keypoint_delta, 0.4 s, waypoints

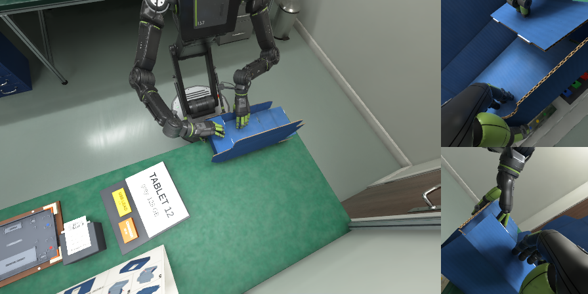R 52 851 412, 43 90 -9, 83 -35 43, 70, tips 15 4 125, 21 90 126, 4 89 125, -12 90 121, -27 89 109. L 179 921 566, -2 100 9, -23 -9 97, 52, tips 24 -41 125, 21 -106 124, 5 -110 122, -12 -107 122, -28 -104 103. Base. Camera 1740, 10 92 39, 99 -10 0

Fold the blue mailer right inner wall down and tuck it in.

R525507509496499498490507494t500500500i500493499m500501500r500500500l500502499 L503518497500495505494502535t500495499i500500501m500511504r500500500l500499500 B500500500
